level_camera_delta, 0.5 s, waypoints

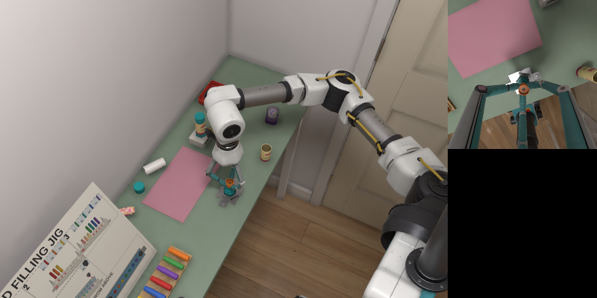R 20 1099 682, 3 100 1, 98 -3 17, 19, tips 0 -13 198, 15 10 198, -14 9 199. Base. Camera 1161, 0 81 59, 100 0 0

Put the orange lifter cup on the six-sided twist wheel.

R501504504500655500485t500511496i480492493m519489493 B500500500
